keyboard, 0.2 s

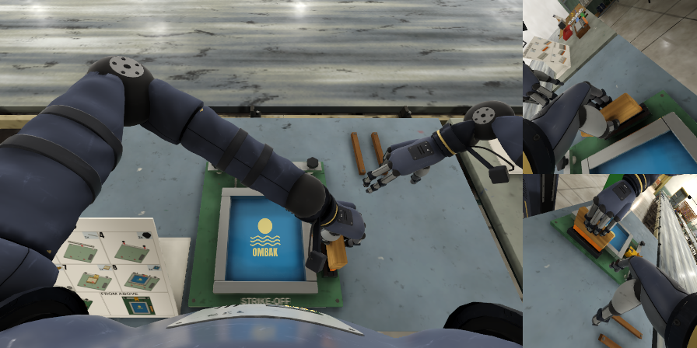R 321 561 298, 0 100 0, -99 0 -14, 96, tips 15 -12 123, 24 106 124, 6 106 126, -10 40 66, -21 39 59. L 170 583 162, -2 100 -2, -100 -2 3, 22, tips 16 -28 124, 21 -65 125, 4 -65 125, -12 -65 122, -27 -64 109. Base. Head 2 60. Camera 704, 0 87 50, 100 0 0

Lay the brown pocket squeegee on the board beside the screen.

L> s1 e1 x15
